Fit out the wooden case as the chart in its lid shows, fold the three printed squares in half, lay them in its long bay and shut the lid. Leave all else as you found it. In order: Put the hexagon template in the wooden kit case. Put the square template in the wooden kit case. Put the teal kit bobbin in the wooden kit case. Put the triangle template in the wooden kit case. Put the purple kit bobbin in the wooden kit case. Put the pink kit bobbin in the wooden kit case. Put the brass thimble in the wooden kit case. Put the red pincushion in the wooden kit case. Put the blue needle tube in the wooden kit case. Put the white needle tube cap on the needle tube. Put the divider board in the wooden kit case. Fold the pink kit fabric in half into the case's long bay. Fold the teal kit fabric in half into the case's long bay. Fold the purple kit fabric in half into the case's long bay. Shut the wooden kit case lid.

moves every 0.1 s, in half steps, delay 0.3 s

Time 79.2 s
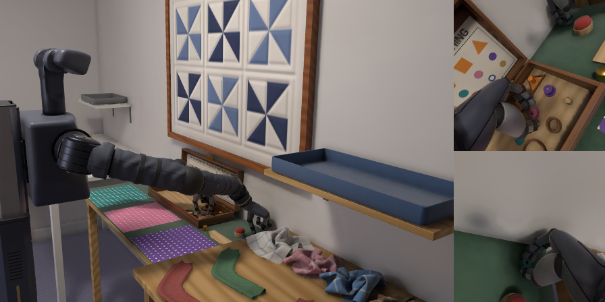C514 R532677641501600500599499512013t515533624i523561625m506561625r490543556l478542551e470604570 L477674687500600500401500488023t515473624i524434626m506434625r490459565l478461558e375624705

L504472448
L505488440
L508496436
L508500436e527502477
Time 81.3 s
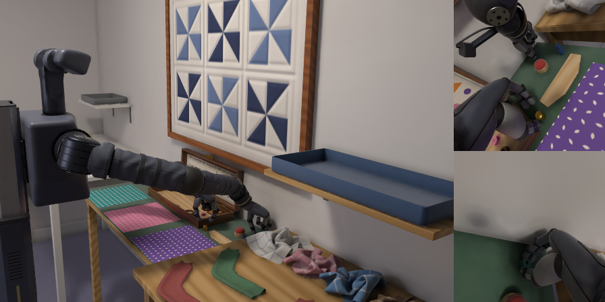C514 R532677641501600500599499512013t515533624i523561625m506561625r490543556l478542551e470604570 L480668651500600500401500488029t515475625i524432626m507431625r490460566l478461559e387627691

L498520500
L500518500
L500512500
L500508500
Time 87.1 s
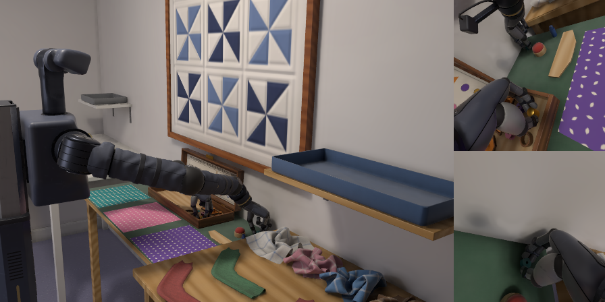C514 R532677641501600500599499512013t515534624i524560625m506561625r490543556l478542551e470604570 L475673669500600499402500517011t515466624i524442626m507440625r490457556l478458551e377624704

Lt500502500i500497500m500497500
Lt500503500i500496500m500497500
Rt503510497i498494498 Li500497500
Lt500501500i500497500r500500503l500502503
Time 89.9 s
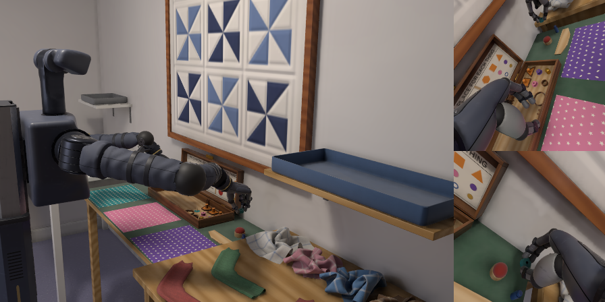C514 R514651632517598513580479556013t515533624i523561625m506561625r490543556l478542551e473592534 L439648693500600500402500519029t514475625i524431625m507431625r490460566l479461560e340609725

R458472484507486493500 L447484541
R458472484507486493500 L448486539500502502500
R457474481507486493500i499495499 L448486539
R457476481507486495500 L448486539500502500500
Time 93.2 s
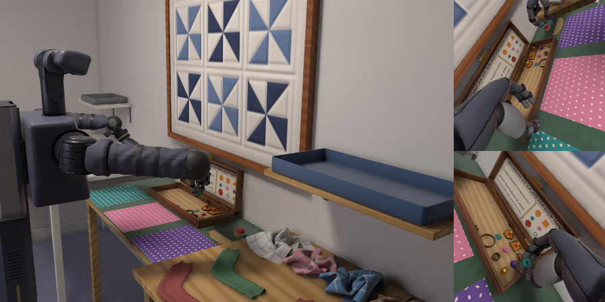C514 R472645664508598516539482590013t515533624i523561625m507561625r490543556l478542551e476587556 L398637725500600500402500522029t514475625i524431625m507431625r490460566l479461560e297581721

R489524567489492504500
R491530566491494504500
R496536564493496503500
R501542557496498501500
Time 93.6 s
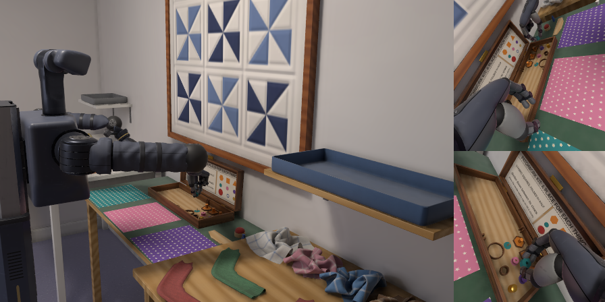C514 R469651678503600506534494594013t516533624i523561625m507561625r490543556l478542551e472587575 L398637725500600500402500522029t514475625i524431625m507431625r490460566l479461560e297581721

R505548550
R505552538
R505552527
R504542513
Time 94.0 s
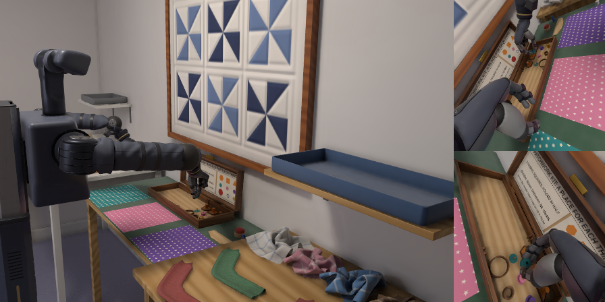C514 R468657691500600500531500595013t516533624i523561625m507561625r490543556l478542551e465591591 L398637725500600500402500522029t514475625i524431625m507431625r490460566l479461560e297581721

R502528502
R500514500
hold
hold
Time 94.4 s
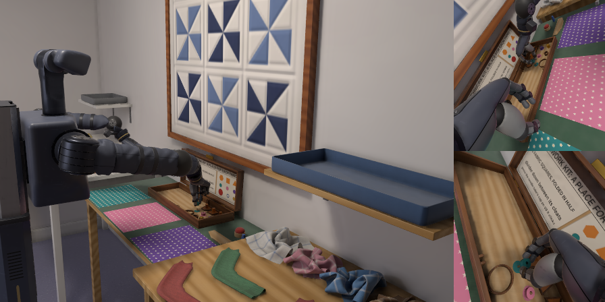C514 R469669699500600499531501595013t516533624i523561625m507561625r490543556l478542551e459598599 L398637725500600500402500522029t514475625i524431625m507431625r490460566l479461560e297581721

hold
R502498498
R503498496
R503502496
R500506498t500510497i500494498m500496499
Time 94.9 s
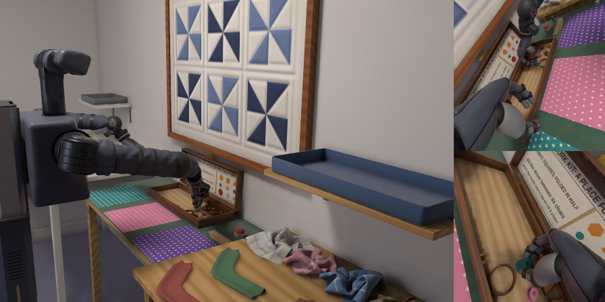C514 R469671699500600500531500595013t516533624i523561625m507561625r490543556l478542551e458599599 L398637725500600500402500522029t514475625i524431625m507431625r490460566l479461560e297581721

R500508500
R500508500
R500508500
R500508500
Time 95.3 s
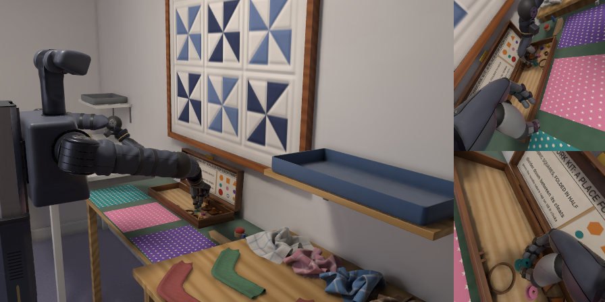C514 R470671698500600500531500595013t516533624i523561625m507561625r490543556l478542551e459600599 L398637724500600500402500522029t514475625i524431625m507431625r490460566l479461560e297581721

R500508500
R500508498
R500506498
hold
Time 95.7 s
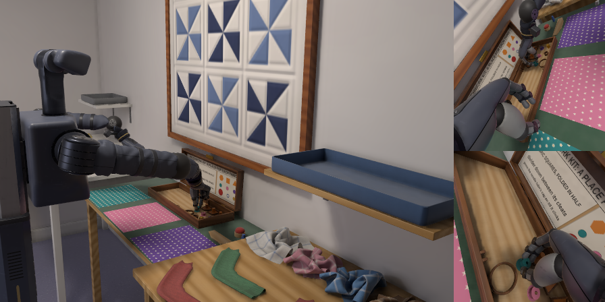C514 R469673698500600500531500595013t515533624i524560625m507561625r490543556l478542551e458601599 L398637725500600500402500522029t514475625i524431625m507431625r490460566l479461560e297581721

Rt502510497
R500500500
hold
Rt501505499i499497499m500498499
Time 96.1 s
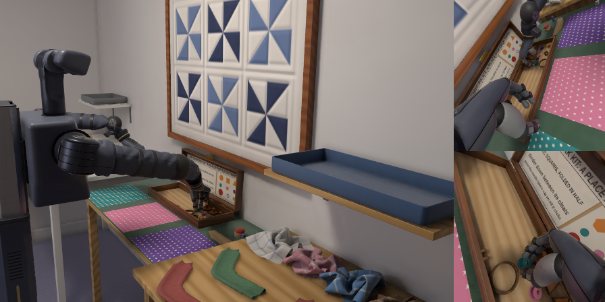C514 R469675698500600500531500595013t515533624i524560625m507561625r490543556l478542551e458601599 L398637725500600500402500522029t514475625i524431625m507431625r490460566l479461560e297581721

Rt499500500i500499500m500500501
Rt500499500i500502500m500502500
Rt500498500i500503500m500503500
Rt500497500i500503500
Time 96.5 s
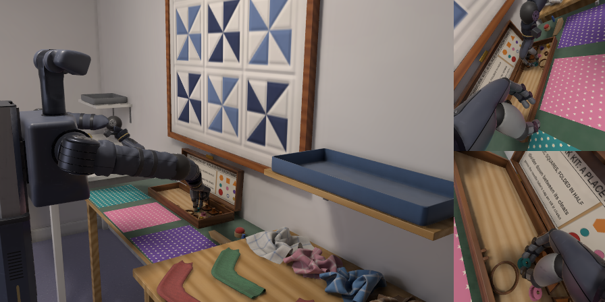C514 R469675698500600500531500595013t515533624i524560625m507561625r490543556l478542551e458601599 L398637725500600500402500522029t514475625i524431625m507431625r490460566l479461560e297581721

Rt500498500m500502500
Rr500498502l500499502
Ri500501500r500499504l500499503
Rt500499500r500497505l501497504
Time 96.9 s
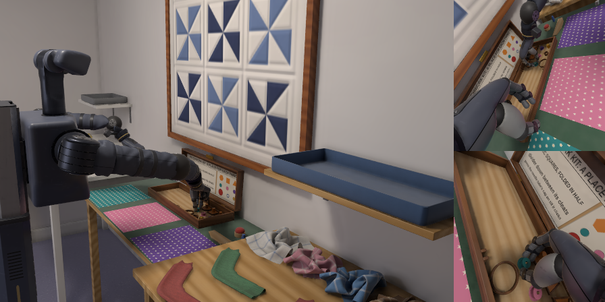C514 R469675698500600500531500595019t515530624i524563625m507564626r490543556l478542551e458601599 L398637725500600500402500522029t514475625i524431625m507431625r490460566l479461560e297581721

Rr500499506l501499505
R500490500
R500474500r500501503l500500503
R500454492t501492500i499508500m499508500r500500502
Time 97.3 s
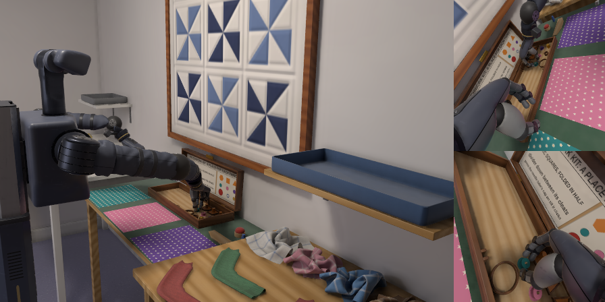C514 R469675698500600500531500595021t514529624i524564625m507565626r490541560l478540554e458601599 L398637725500600500402500522029t514475625i524431625m507431625r490460566l479461560e297581721

R498440479t501491500i499510500m499509500r500500502l500500502
R496434469i500508500
R495436460m500503500
R495440454502500498500
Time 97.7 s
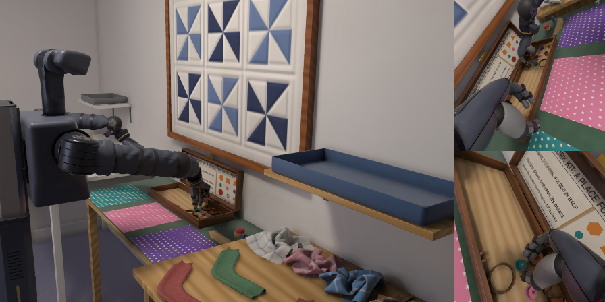C514 R469671698500600500531500595022t514528624i524565625m507565626r490541564l479539558e460598598 L398637725500600500402500522029t514475625i524431625m507431625r490460566l479461560e297581721

R494446448509502498500
R493450442515504497500
R492452437517504495500
R490454437518504493500
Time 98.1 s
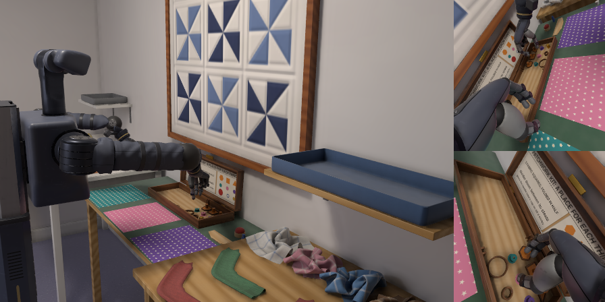C514 R468655690501600501531499595040t515520624i524574625m506574626r490541566l478540559e467589588 L398637725500600500402500522029t514475625i524431625m507431625r490460566l479461560e297581721

R489458439518504493500
R491456439517504495500
R492456437517504495500
R491460439517504495500
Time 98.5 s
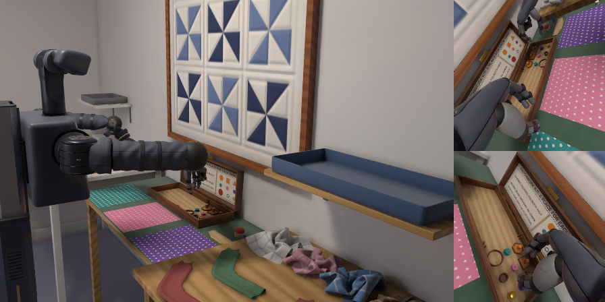C514 R467645677506599514534485593040t515520624i524575625m506574626r490541566l478540559e474585570 L398637724500600500402500522029t514475625i524431625m507431625r490460566l479461560e297581721

R490462445517504495500
R493468454513502494500
R494476468509502496500
R497488483
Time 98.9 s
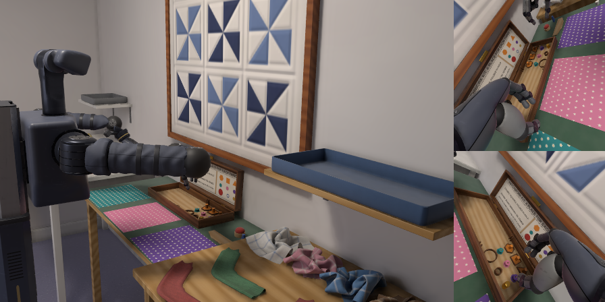C514 R465635664511596527536470589040t515520624i524575625m506574626r490541566l478540559e476586553 L398637724500600500402500522029t514475625i524431625m507431625r490460566l479461560e297581721

R499496494502500500500
hold
hold
hold
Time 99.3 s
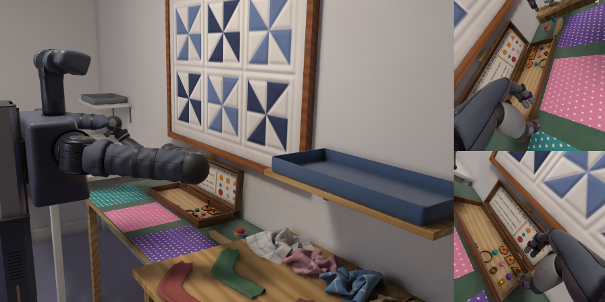C514 R463629657515593534536463585040t515520624i524575625m506574626r490541566l478540559e475587543 L398637724500600500402500522029t514475625i524431625m507431625r490460566l479461560e297581721

hold
R498502500500500502500
R494504499500502508500
R490504498499502514500
R486506497501502518500
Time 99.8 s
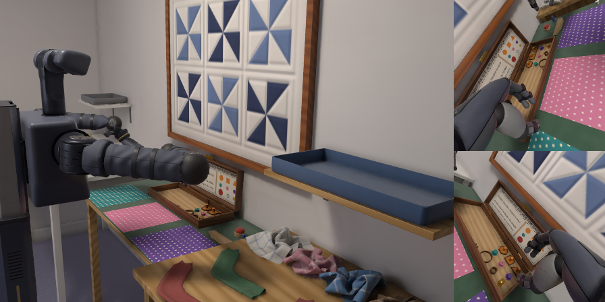C514 R463629656514593535536462585040t515520624i524575625m506574626r490541566l478540559e475587543 L398637725500600500402500522029t514475625i524431625m507431625r490460566l479461560e297581721

R482508497501504525500
R476508497500504531500
R474506497501506537500
R470504496502508543500e497504493
